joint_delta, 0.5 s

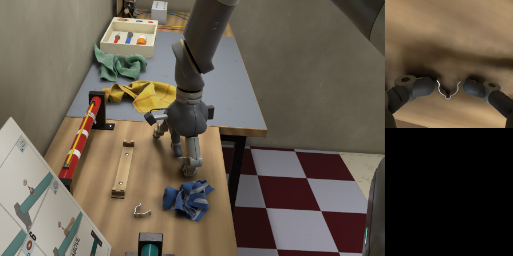R joints 10 52 -21 99 20 39 -13, 563 -250 3, 2 -1 -100, 69 -72 2, 39, tips 0 -32 157, 30 125 157, 0 30 160, -30 124 157. Torso joints 838. Base. Camera 235 560 586, 31 -82 -48, -91 -40 9

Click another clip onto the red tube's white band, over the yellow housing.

R500500501501502497500487t500506500i500499500m500493501r500499501 B500500500
